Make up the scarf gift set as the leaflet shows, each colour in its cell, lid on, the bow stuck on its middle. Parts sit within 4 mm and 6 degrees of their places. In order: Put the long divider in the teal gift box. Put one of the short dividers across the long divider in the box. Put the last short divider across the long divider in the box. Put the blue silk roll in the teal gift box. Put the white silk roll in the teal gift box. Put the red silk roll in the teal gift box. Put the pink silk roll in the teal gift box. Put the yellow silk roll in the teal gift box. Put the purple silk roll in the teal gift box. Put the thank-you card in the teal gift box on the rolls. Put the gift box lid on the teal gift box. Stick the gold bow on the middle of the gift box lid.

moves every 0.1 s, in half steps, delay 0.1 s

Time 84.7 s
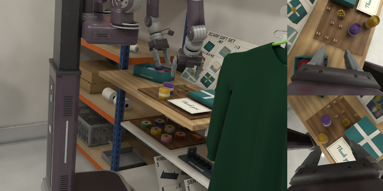C518 R550610673495587550600500509094e533495653 L533619735531588464424500435061e500500760

L498494392498522499500
L498494392499522502500
L499494391497522501500
L498494392498522499500
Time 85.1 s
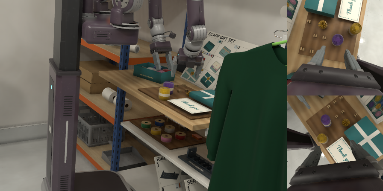C518 R550610673495587550600500509094e533495653 L533618715525588461416500446061e499501745

L498494392498522499500
L497494394497522501500
L498494400497520501500
L498500417500518500500
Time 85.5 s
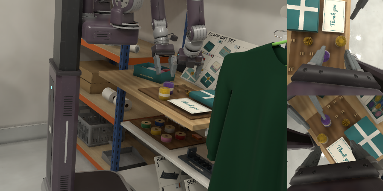C518 R550610673495587550600500509094e533495653 L533617691519588457408500461061e500502732

L500506440498514499500
L500512464498510499500
L498514484497506501500
L499510494
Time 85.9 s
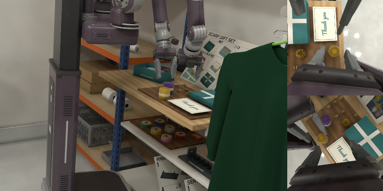C518 R550610673495587550600500509094e533495653 L533620684516588455406500467061e501505727

L498504499500502500500
hold
hold
hold
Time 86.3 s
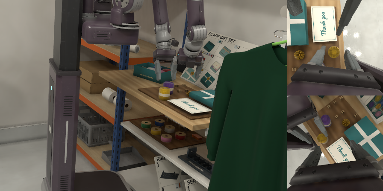C518 R550610673495587550600500509094e533495653 L533621684515588455405500468061e502506726

hold
L500510500
L499524497
L499532497
L497530498
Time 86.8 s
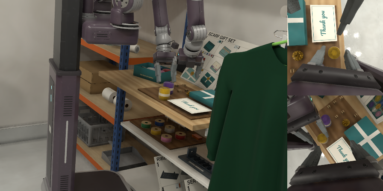C518 R550610673495587550600500509094e533495653 L533625683515588455405500468061e503510725

L497526501
L497520501
L497514501
L497510501
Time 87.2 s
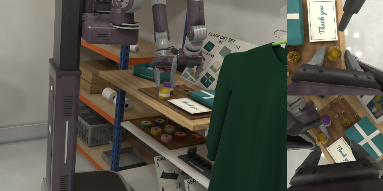C518 R550610673495587550600500509094e533495653 L533630683515588455405500468061e503514725

hold
L499500502
hold
L497498501498500499482
L497498501
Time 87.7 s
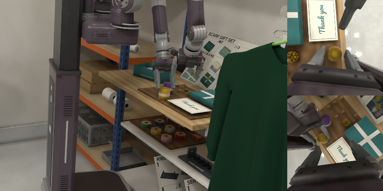C518 R550610673495587550600500509094e533495653 L533631683515588455405500468061e503515725

hold
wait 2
L499498502500500500494
hold
hold
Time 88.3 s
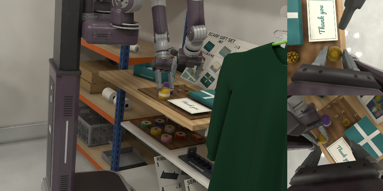C518 R550610673495587550600500509094e533495653 L533631683515588455405500468048e503515725

hold
L497480501
L496456502
L496428502
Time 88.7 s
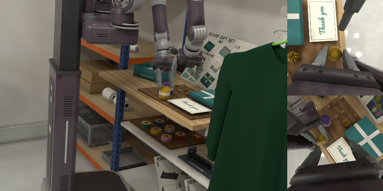C518 R550610673495587550600500509094e533495653 L533627683516588455405500468048e502511726

L494412508
L493420536502510501500
L490444568502520501500
L488474593500526500500
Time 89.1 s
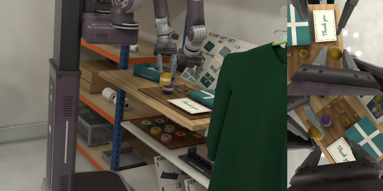C518 R550610673495587550600500509094e533495653 L532611690513588454403501474048e501497732

L486494606500530500500
L483502611502530501500
L483504611502530501500
L484504610502530501500
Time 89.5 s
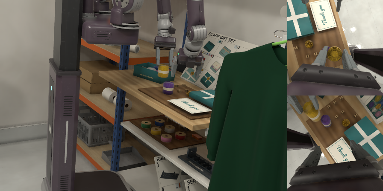C518 R550610673495587550600500509094e533495653 L530611715502588452400501497048e506494747

L486504611502532501500
L485504613502532501500
L483506614502532501500
L483504611502530501500
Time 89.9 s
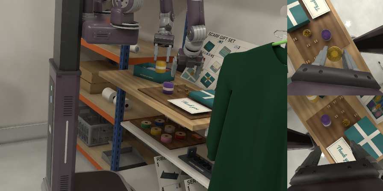C518 R550610673495587550600500509094e533495653 L527611735492588452401501517048e510495763

L483504611502530501500
L485504613503532499500
L483504614503532499500
L485504613502532501500
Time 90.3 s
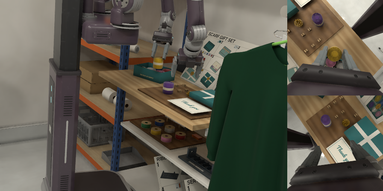C518 R550610673495587550600500509094e533495653 L525612758483588455408501538048e511496779

L485504613502530501500
L487504609502530501500
L487504602503528499500
L487504580503522499500
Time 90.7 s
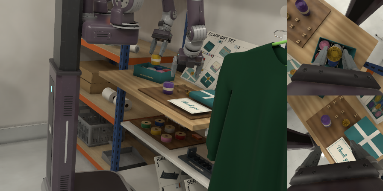C518 R550610673495587550600500509094e533495653 L522613782473588460418501558048e510499791

L491502557502516501500
L495500535502510501500
L497500522502506501500
hold
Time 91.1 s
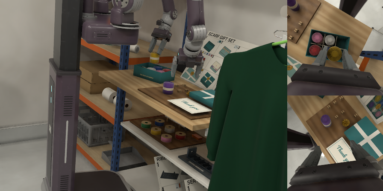C518 R550610673495587550600500509094e533495653 L521613789470588462422500563048e510501795

hold
hold
hold
L497498501
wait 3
L485498512
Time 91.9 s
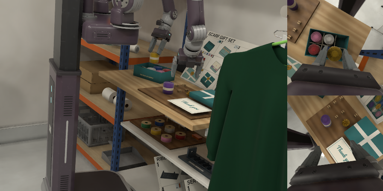C518 R550610673495587550600500509094e533495653 L521613789470588463422500563048e510501796

L473502523500502500500
L470516526
L476532522
L486544514
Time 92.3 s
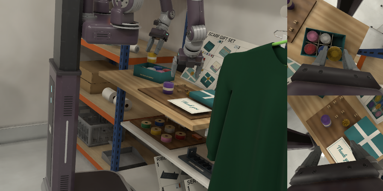C518 R550610673495587550600500509094e533495653 L517616793470588463423500564048e508503800

L494550506
L497544501
L498534499
L498522499
